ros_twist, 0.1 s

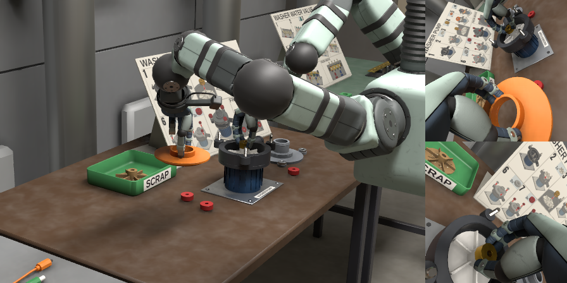R 429 9 119, 1 0 -100, 92 -40 1, 22, tips 15 21 105, 20 56 105, 5 57 105, -8 33 49. L 427 275 176, -1 0 -100, -47 88 0, 45, tips 12 -9 105, 20 -67 106, 5 -68 105, -9 -36 47. Base. Camera -331 1405 643, 49 -81 -32, -85 -53 3

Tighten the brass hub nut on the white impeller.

right_twist: {linear: {x: -0.005, y: -0.002, z: -0.003}, angular: {x: 0.00, y: 0.08, z: 2.15}}
right_gripper: {position: 0.023}
right_thumb: {thumb_x: 0.000, thumb_y: 0.000, thumb_z: 0.000}
right_index: {index_x: 0.002, index_y: 0.014, index_z: 0.001}
right_middle: {middle_x: 0.000, middle_y: 0.000, middle_z: 0.000}
right_ring: {ring_x: 0.000, ring_y: 0.000, ring_z: 0.000}
left_twist: {linear: {x: -0.004, y: -0.005, z: 0.003}, angular: {x: 0.00, y: 0.00, z: 0.00}}
left_gripper: {position: 0.030}
left_thumb: {thumb_x: 0.000, thumb_y: 0.000, thumb_z: 0.000}
left_index: {index_x: 0.000, index_y: 0.000, index_z: 0.000}
left_middle: {middle_x: 0.000, middle_y: 0.000, middle_z: 0.000}
left_ring: {ring_x: 0.000, ring_y: 0.000, ring_z: 0.000}
cmd_vel: {linear: {x: 0.000, y: 0.000}, angular: {z: 0.00}}
